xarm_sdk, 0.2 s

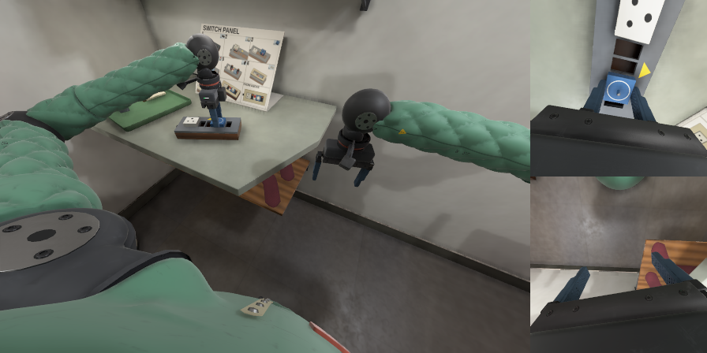R 531 -13 806, -2 -1 -100, -21 98 0, 110. L 599 440 853, 1 0 -100, 93 38 1, 44. Base. Camera 131 35 1199, 61 28 -74, 41 -91 0
right.set_servo_cartesian([530.9, -12.5, 806.5, -179.8, -1.0, -167.8])
right.set_gripper_position(850)
left.set_servo_cartesian([599.4, 440.2, 852.9, 179.7, 0.0, 112.2])
left.set_gripper_position(337)
base.move(0.0, 0.0, 0.0)

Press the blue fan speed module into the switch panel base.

right.set_servo_cartesian([530.7, -12.5, 806.4, -179.8, -1.0, -167.8])
left.set_servo_cartesian([598.9, 440.4, 852.9, 179.8, 0.0, 112.2])
left.set_gripper_position(259)
